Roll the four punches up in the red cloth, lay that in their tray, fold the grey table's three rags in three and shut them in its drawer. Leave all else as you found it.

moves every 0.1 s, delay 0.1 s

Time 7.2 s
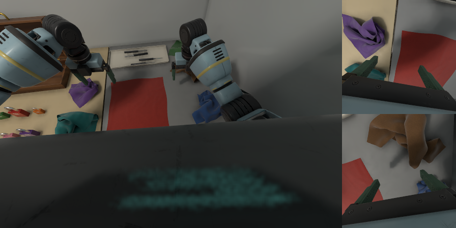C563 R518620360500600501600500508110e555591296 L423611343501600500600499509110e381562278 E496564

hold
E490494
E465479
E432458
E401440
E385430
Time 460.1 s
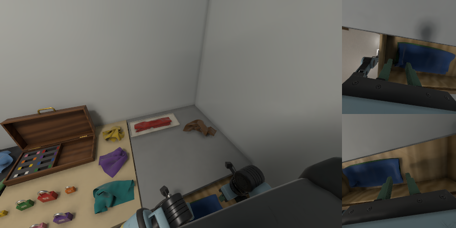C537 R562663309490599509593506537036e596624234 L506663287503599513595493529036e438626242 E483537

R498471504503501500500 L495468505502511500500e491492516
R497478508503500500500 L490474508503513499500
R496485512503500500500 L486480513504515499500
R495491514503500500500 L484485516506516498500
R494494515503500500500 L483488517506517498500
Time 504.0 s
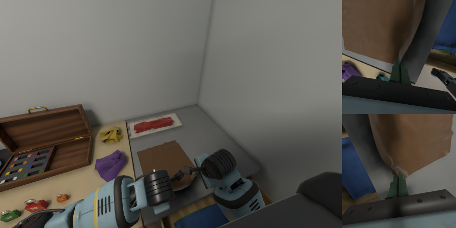C537 R531641322487594533467465588002e572631248 L487642302489595528535530411002e420604262 E483537

R504507488497500499500 L504507489497500499500
R502504494 L502504494
R501502498
L500501499
hold
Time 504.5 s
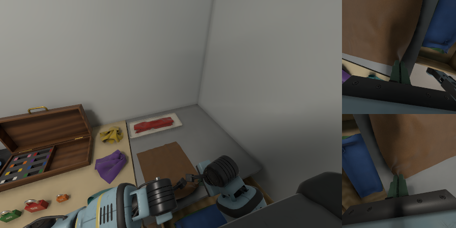C537 R533644317489595529467469589002e574631244 L489646297490597524535526410002e421606260 E483537

hold
R500499501499499499500 L500499501
R499498501 L500498502499499499500
R499496503496498498500 L499495503497498498500e498494505
R497494505494496498500e497498523 L497493504495497498500e496490509
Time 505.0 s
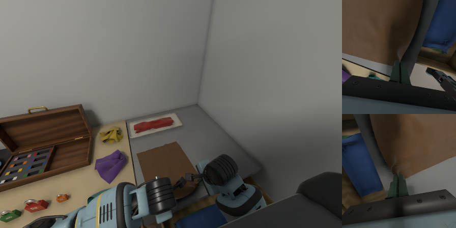C537 R532644317490596528465471589002e574631245 L489645297491597523536525410002e421606260 E483537

R496492507494496498500e525490542 L496491506495497498500e496488510
R498494505494497497500e544481552 L497492506495497498500e496488510
R501495505493497496500e541475552 L498492507495497498500e495485510
R499494506491498497500e529472551 L496492508495498498500e494485510
R497493508490499496500e520471549 L495492510494499497500e494486508
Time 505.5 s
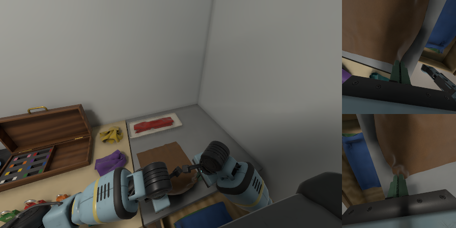C537 R531640320494599516458483589002e586625266 L487641300494599514542515410002e418600265 E483537

R497494509490500496500e511472544 L494493511493500496500e493485509
R496493510490500496500e505473539 L494492511493500496500e494484509
R496495510490500496500e500475534 L494494511493500497500e496488506
R496495510490500496500e497478530 L495495512493500497500
R496496510491500496500e495480526 L495496512493500497500
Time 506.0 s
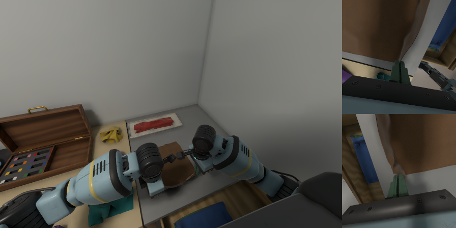C537 R529637325502600497457503590002e591610289 L484637306500600501542501409002e416592270 E483537

R496497510491500495500e492480524 L494497512493500497500
R496498511491500496500e490481522 L494498512494500497500
R495499510490500496500e489483520 L494499512494500497500
R495500510490500496500e487484519 L494500512493500497500
R496500511491500496500e486484518 L494500513493500496500
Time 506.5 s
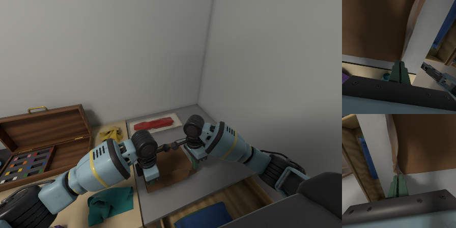C537 R527636330510597479458523588002e587600302 L481636312505599489542487410002e416590271 E483537

R496501511491500496500e485484516 L494502512493500497500
R496502510491500495500e484485515 L494503512494500497500
R495502510491500495500e482485514 L494503512494500497500
R496504510491500496500e481487513 L495506511493500497500
R496503510491500496500e479487512 L495506512494500497500
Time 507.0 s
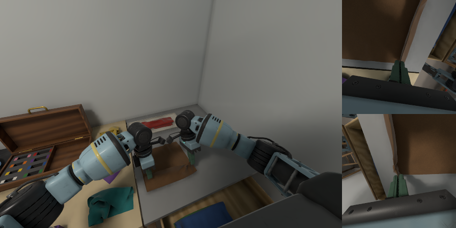C537 R524637336518591463461541582002e578591310 L478638319511596476541473413002e419588274 E483537

R497505510491500496500e477487510 L495507511494500497500
R496506509492500496500e475487509 L495508511494500497500
R496506509492500496500e473488508 L495508510494500497500
R496507508492500496500e470490507 L495510509494499497500
R497508508492500496500e467491505 L496511509494500497500
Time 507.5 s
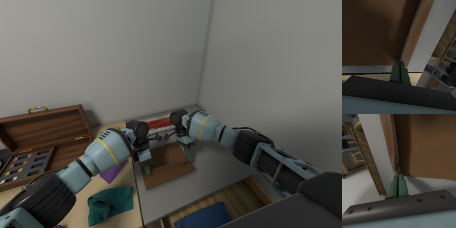C537 R522640341524582448465557574002e565584316 L475642324517592465539461416002e426585277 E483537

R497507507493500496500e465491502 L497510508495500498500
R498506505494500497500e468493500 L498508506496500498500
R499503504497500498500e478495500 L498505504497500499500
R500502502499500499500e488497500
Re495498500 L500501500500500500500
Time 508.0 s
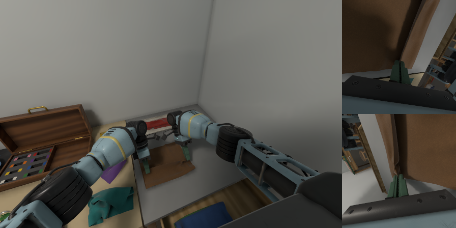C537 R521643344529575440468566568002e549580317 L474646327520588457537453420002e437582279 E483537

hold
hold
hold
R500500500499500500523 L500500500500500500524
R500500501 L499500501
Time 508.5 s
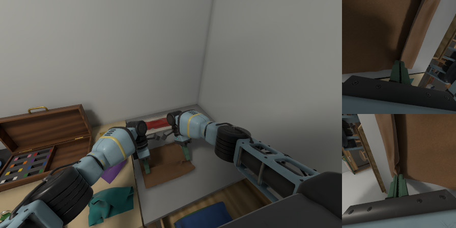C537 R521644344529575440468567568002e548580317 L474646327520588457537453420005e437582280 E483537

R499500502501500500500 L499500502
R498500503502501501500 L499499504
R498500505502501501500 L498499505501500501500
R497500507503500502500 L497500506502500501500
R495500509506500503500 L495500509504500502500
